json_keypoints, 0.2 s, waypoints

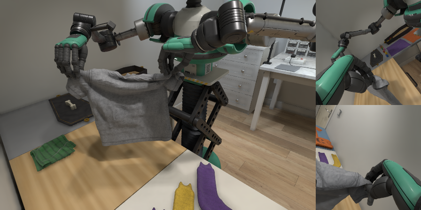R 577 -29 1143, 30 28 -91, 67 62 41, 0, tips 16 43 122, 20 57 125, 4 58 124, -13 53 122, -27 56 110. L 371 184 1143, 1 -37 -93, -3 93 -37, 0, tips 15 -44 122, 22 -57 126, 4 -54 124, -12 -51 122, -28 -53 109. Base. Camera 771 537 1330, -59 -63 -50, -71 70 -5
{"right": {"points": [540.7, -61.9, 1252.7, 570.3, -35.0, 1139.1, 583.8, -22.7, 1147.3], "thumb": [15.9, 42.9, 121.8], "index": [20.2, 56.8, 124.9], "middle": [4.0, 57.7, 124.1], "ring": [-12.8, 53.0, 121.6], "little": [-27.4, 55.8, 109.7]}, "left": {"points": [370.5, 228.1, 1253.9, 371.1, 192.8, 1138.8, 371.6, 174.2, 1146.3], "thumb": [15.0, -43.8, 122.3], "index": [21.5, -57.1, 125.6], "middle": [4.5, -54.2, 123.8], "ring": [-12.1, -51.2, 121.7], "little": [-28.0, -52.9, 109.4]}, "base": [0.0, 0.0, 0.000]}

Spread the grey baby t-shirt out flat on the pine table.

{"right": {"points": [540.7, -62.0, 1252.8, 570.3, -35.2, 1139.2, 583.7, -22.8, 1147.4], "thumb": [16.9, 50.7, 119.3], "index": [19.9, 48.7, 121.9], "middle": [4.1, 56.2, 123.2], "ring": [-12.8, 53.4, 121.6], "little": [-27.0, 56.4, 109.7]}, "left": {"points": [370.4, 228.0, 1254.0, 371.0, 192.7, 1138.9, 371.5, 174.1, 1146.3], "thumb": [17.0, -54.6, 118.3], "index": [20.5, -46.7, 121.7], "middle": [3.8, -52.6, 123.1], "ring": [-12.1, -51.1, 121.7]}}
